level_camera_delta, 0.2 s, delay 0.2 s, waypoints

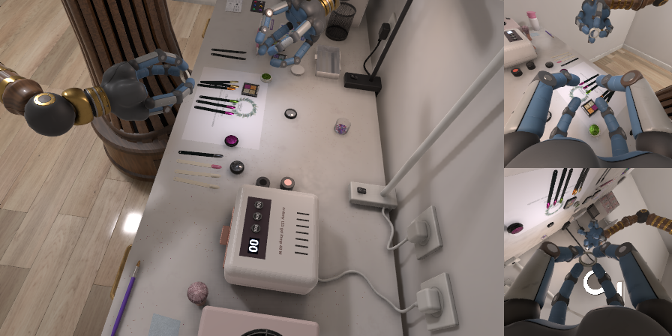R -131 525 585, 78 16 61, 5 -98 20, 33, tips 0 -26 179, 26 0 178, -1 27 178, -27 0 179. L 81 546 734, -73 36 -57, -61 -72 33, 50, tips 0 35 179, 35 0 179, 0 -35 179, -35 0 178. Camera 1442, 6 84 54, 100 -7 0

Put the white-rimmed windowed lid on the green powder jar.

R570510520510502496485t499503499i494500497m502495498r505501498 L490490470480502517499t500500500i500500500m500501500r500500500
